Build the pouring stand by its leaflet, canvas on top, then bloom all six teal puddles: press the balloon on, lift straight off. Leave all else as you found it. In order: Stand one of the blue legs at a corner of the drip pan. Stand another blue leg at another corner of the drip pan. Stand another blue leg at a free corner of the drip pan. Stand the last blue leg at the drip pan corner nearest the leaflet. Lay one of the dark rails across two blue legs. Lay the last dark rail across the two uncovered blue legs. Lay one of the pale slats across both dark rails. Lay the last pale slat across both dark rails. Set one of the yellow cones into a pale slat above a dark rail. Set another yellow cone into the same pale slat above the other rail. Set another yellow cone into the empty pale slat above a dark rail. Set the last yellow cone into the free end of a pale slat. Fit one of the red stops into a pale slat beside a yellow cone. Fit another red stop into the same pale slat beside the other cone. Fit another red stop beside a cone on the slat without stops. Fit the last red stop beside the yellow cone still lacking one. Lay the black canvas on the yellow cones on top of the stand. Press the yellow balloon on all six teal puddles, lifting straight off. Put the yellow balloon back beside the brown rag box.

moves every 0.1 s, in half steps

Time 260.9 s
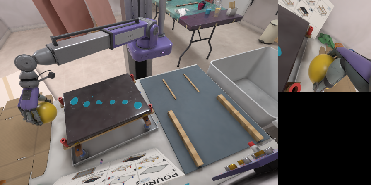C550 R386628329499600500498500400089t515495622i521599620m504598622r487596619l472595602e399584375

R554412503500502500500
R569414503500504500500
R584422504500504500500
R598428503500504500500
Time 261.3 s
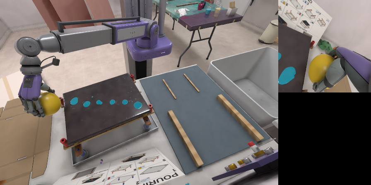C550 R400612330499600500495500400089t515495622i521599620m504598622r487596619l472595602e411570376

R606438505500504500500
R610448505501504498500
R613458504501504498500
R616466503501506498500
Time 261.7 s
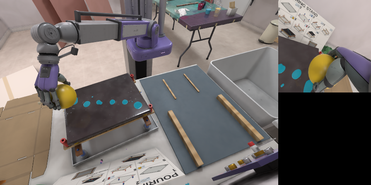C550 R422602331499600500492500400089t515495622i521599620m504598622r487596619l472595602e431561378

R617470503500506500500
R619474504
R621474505498504499500
R621478505501506498500
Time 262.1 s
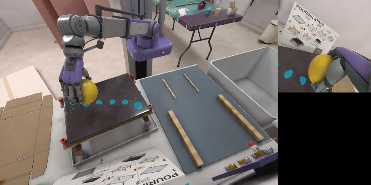C550 R446597332499600500488500401089t515495622i521599620m504598622r487596619l472595602e453557381

R621480505501506498500
R619484504501504498500
R618494506500504500500
R618504506500504500500
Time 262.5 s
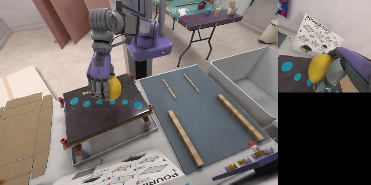C550 R470595333499600500484500401089t515495622i521599620m504598622r487596619l472595602e474555383

R615520504498504499500
R608532504499504497500
R593544503501504498500
R573546503501504498500
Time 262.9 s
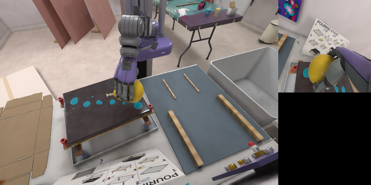C550 R490602334500600500481500402089t515495622i521599620m504598622r487596619l472595602e493561385

R549540503
R528526502
R511512501500500500500
hold
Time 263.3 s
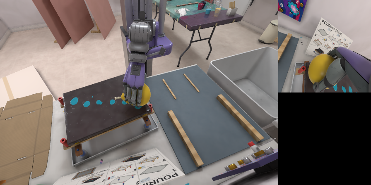C550 R496607334500600500480500402089t515495622i521599620m504598622r487596619l472595602e499566386

hold
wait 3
R497498503
hold
hold
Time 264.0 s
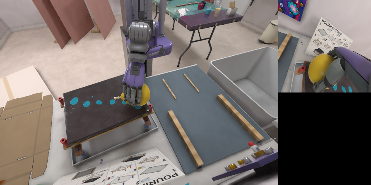C550 R495607334500600500480500402089t515495622i521599620m504598622r487596619l472595602e499566386

hold
R500514500
R501528498
R501536498
R500534500
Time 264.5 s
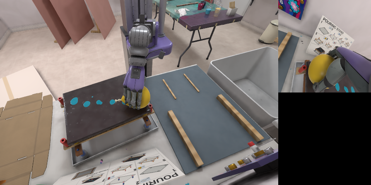C550 R495612334500600500480500402089t515495622i521599620m504598622r487596619l472595602e499570386

R499532502
R499524502
Rt500507501
R500500500l501499500
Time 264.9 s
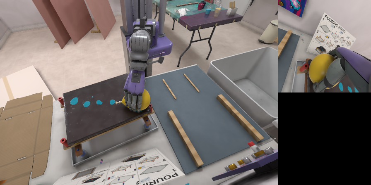C550 R495616334500600500480500402089t515495622i521599620m504598622r487597619l472595602e499574386

R500476500
R497452501
R481446507
R462456516
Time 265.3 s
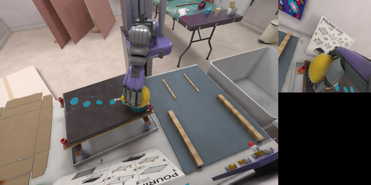C550 R494609334500600500480500402089t515495622i521599620m504598622r487597619l472594602e498568386

R436480524
R421500528
R437518522
R466530511
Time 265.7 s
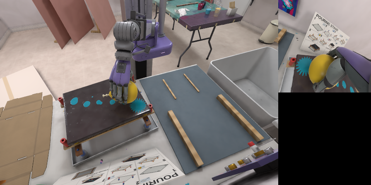C550 R481608339500600500480500402089t515495622i521599620m504598622r487597619l472594602e488567390

R491536505
R499536502
R499530502
R500522500
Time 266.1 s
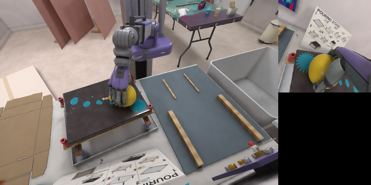C550 R480615339500600500480500402089t515495622i521599620m504598622r487597619l472594602e487573390

hold
R500498500
R500476500
R497454501
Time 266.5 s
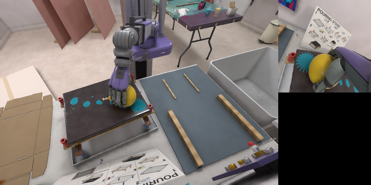C550 R480614339500600500480500402089t515495622i521599620m504598622r487597619l472594602e487572390

R483448503
R463458505
R437480504
R421500503
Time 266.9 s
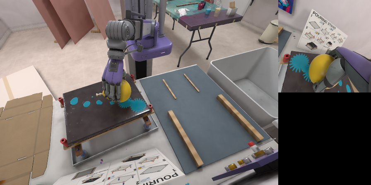C550 R474606339500600500480500402089t515495622i521599620m504598622r487597619l472594602e481566390

R438518505
R468530503
R493536501
R497536501
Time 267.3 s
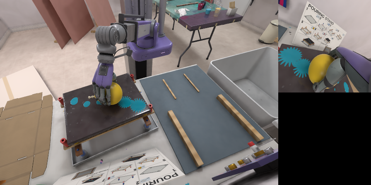C550 R465612339500600500480500402089t515495622i521599620m504598622r487597619l472594602e474570390

R499530502
R499520502
hold
R502500501
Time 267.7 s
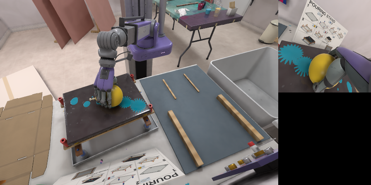C550 R465616340500600500480500402089t515495622i521599620m504598622r487597619l472594602e474573390

R500476500
R497454501
R482448501
R462458502
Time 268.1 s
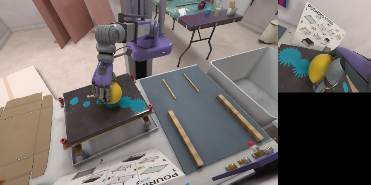C550 R464609340500600500480500402089t515495622i521599620m504598622r487597619l472594602e473568390

R429480500
R413496502
R436504501
R472502503
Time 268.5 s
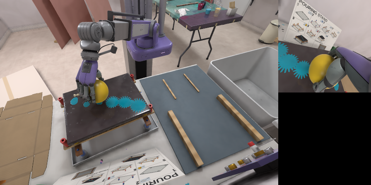C550 R450607339500600500480500402089t515495622i521599620m504598622r487597619l472594602e461565389

hold
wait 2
R500498500
hold
R501498498
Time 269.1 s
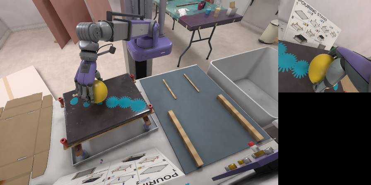C550 R449607339500600500480500402089t515495622i521599620m504598622r487597619l472594602e461566389

hold
hold
hold
R500512504
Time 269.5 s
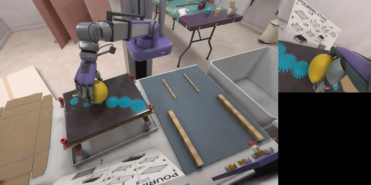C550 R449607339500600500480500402089t515495622i521599620m504598622r487597619l472594602e461566389

R498528504
R498538504
R499538502
R501530503
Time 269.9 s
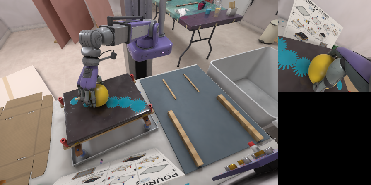C550 R449614340500600500480500402089t515495622i521599620m504598622r487597619l472594602e461571389

R500520500
hold
R500500500
R500476500
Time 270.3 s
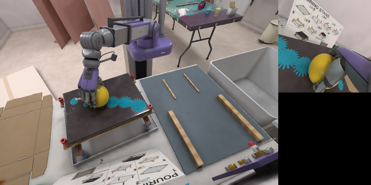C550 R449615340500600500480500402089t515495622i521599620m504598622r487597619l472594602e461573389

R497454501
R485448500
R466458498
R439480494
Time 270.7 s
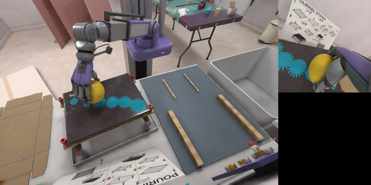C550 R445607339500600500480500402089t515495622i521599620m504598622r487597619l472594602e458566388

R426498493
R441518495
R470530497
R494536499
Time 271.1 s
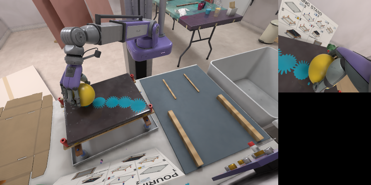C550 R435611338500600500480500402089t515495622i521599620m504598622r487597619l472594602e448567386

R499536502
R501532503
R500522500
hold
